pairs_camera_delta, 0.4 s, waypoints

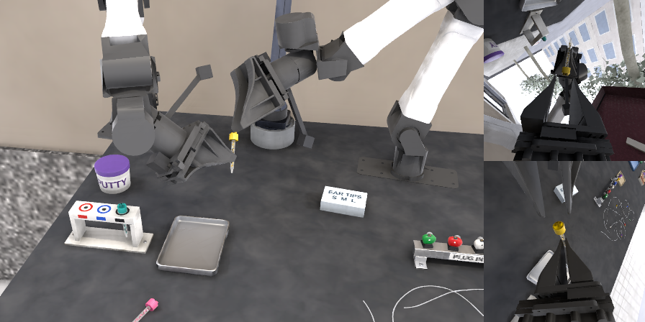R -22 -9 868, 73 56 39, 56 -16 -82, 5. L 0 -61 893, -74 47 -48, 45 -19 -87, 30. Camera 599, 0 -84 -54

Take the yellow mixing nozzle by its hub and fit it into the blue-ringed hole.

R: position x=+0 y=+0 z=+0 grip=-5 | L: position x=-9 y=+4 z=-7 rotation rx=+0.2 ry=+0.3 rz=+1.7
